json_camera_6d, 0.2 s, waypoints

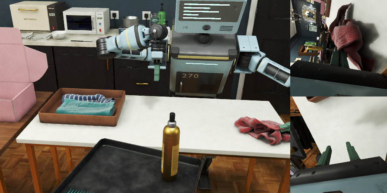R 54 -87 1320, -3 99 17, 10 -16 98, 45. L 565 131 1174, -95 27 13, 30 86 41, 3. Base. Camera 1477, 1 -90 -43
{"right": {"position": [0.054, -0.087, 1.320], "rotation": [-0.994, -0.048, 0.098, 0.104, -0.164, 0.981], "gripper": 0.045}, "left": {"position": [0.565, 0.131, 1.174], "rotation": [0.006, -0.431, 0.902, 0.297, 0.863, 0.410], "gripper": 0.003}, "base": [0.000, 0.000, 0.000]}

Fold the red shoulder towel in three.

{"right": {"position": [0.054, -0.087, 1.320], "rotation": [-0.994, -0.049, 0.098, 0.105, -0.164, 0.981], "gripper": 0.045}, "left": {"position": [0.564, 0.123, 1.171], "rotation": [-0.007, -0.431, 0.902, 0.309, 0.857, 0.411], "gripper": 0.003}, "base": [0.000, 0.000, 0.000]}
